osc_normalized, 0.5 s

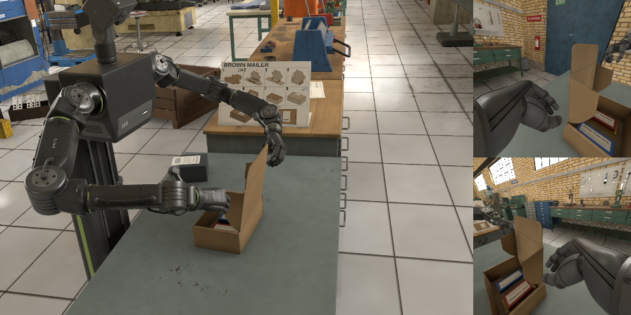R 488 -183 236, -30 65 -70, 87 49 8, 11, tips 13 28 105, 18 51 106, 3 51 106, -11 50 102, -23 52 92. L 499 203 178, -26 -68 -69, -90 43 -8, 10, tips 13 -28 104, 18 -51 106, 3 -51 106, -11 -51 102, -23 -53 92. Base. Camera 1020 -1177 900, -38 82 -43, 92 39 -6

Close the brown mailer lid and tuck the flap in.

[0.109, 0.284, 0.446, -0.279, -0.234, 0.382, 0.90, 0.000, 0.027, 0.001, 0.000, -0.007, 0.001, 0.000, -0.007, 0.001, 0.000, -0.015, 0.001, 0.000, 0.000, 0.000, 0.023, 0.160, 0.089, 0.260, -0.224, -0.427, 1.00, 0.008, -0.056, -0.018, -0.002, 0.035, -0.012, 0.000, 0.021, -0.012, 0.000, 0.000, 0.000, 0.000, 0.000, 0.000, 0.000, 0.000, 0.000]
